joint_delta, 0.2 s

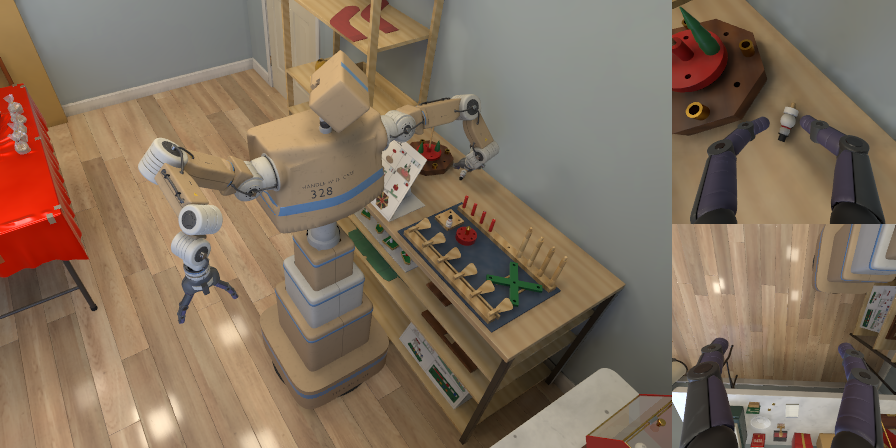R joints -6 132 0 104 -70 39 23, 288 -520 345, 0 0 -100, 0 100 0, 126, tips 0 -74 146, 0 74 147. L joints 18 92 -77 80 -61 -17 -41, -32 744 66, -53 40 -75, 60 80 0, 35, tips 0 27 146, 0 -25 147. Torso joints 565. Base. Camera 1075 -633 1417, -59 38 -72, 52 85 2

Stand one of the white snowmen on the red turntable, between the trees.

L473472481584515334502504t500501500i500497500
